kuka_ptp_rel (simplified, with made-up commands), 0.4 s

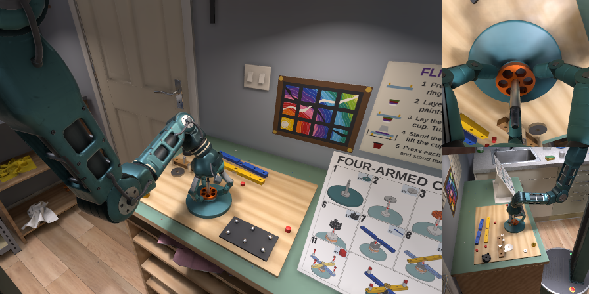R joints -31 7 97 -39 -93 -109, 419 125 46, 0 0 -100, -70 72 0, 55, tips 0 -35 140, 31 18 143, -31 18 143. Torso joints 767. Base. Camera 115 -361 547, 51 70 -50, 80 -59 -1

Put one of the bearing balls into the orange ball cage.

PTP_REL {A1 -0.02, A2 0.64, A3 4.29, A4 -0.25, A5 -3.86, A6 -3.08}
GRIP(55.7)
SET_thumb({thumb_x 0.0, thumb_y -0.8, thumb_z 1.8})
